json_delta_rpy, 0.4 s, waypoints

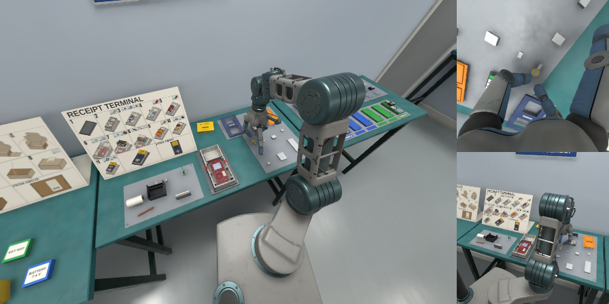R 548 -2 49, 0 0 -100, -9 100 0, 13, tips 0 -16 158, 124 0 138, 0 16 158, -124 0 138. Base. Camera 13 158 637, 59 -4 -81, -6 -100 0

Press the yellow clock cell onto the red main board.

{"arm": {"position": {"x": -5.9, "y": -1.7, "z": -10.1}, "rotation": {"roll": 0.0, "pitch": 0.0, "yaw": 0.1}, "thumb": {"thumb_x": 0.0, "thumb_y": 0.2, "thumb_z": -0.6}, "index": {"index_x": -0.3, "index_y": 0.0, "index_z": 0.6}, "middle": {"middle_x": 0.0, "middle_y": 0.1, "middle_z": -0.2}, "ring": {"ring_x": 0.3, "ring_y": 0.0, "ring_z": 0.7}}}
